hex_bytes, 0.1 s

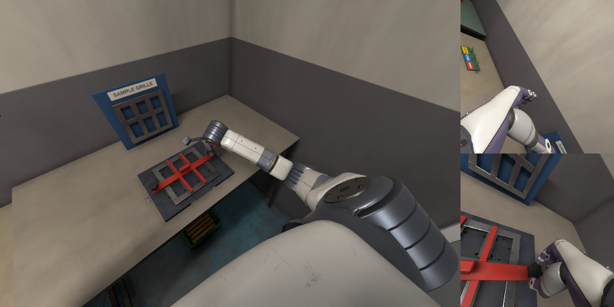R -92 583 540, 1 100 0, -27 0 96, 13, tips 15 28 124, 15 68 125, 7 44 65, -10 41 58, -21 41 53. L -459 183 230, -10 10 99, 97 -20 12, 96, tips 15 12 123, 21 -106 124, 4 -106 125, -13 -107 122, -28 -104 102. Base. Head -37 48. Camera 645, 0 74 67, 100 0 0

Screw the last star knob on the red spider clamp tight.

80080080080380498FFFF800800800800800800800800800800800800800800800800800800800800800000800800800800800800800800800800800800800800800800800800800800
